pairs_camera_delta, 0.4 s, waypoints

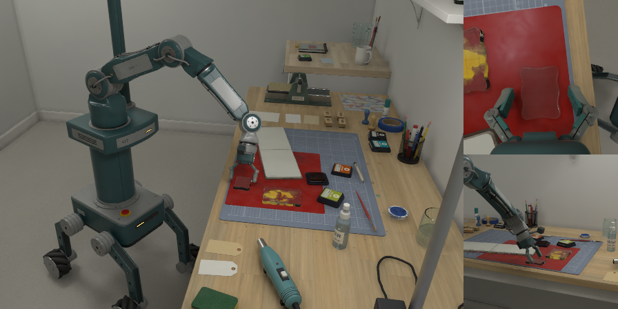R 37 91 1449, -14 99 -6, -98 -12 17, 70. Base. Camera 798, 2 -88 -48

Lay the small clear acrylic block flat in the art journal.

position x=+0 y=+3 z=+1 rotation rx=+0.0 ry=+0.0 rz=+0.0 grip=-31 | base forward=+0 left=+0 turn_left=+0.0
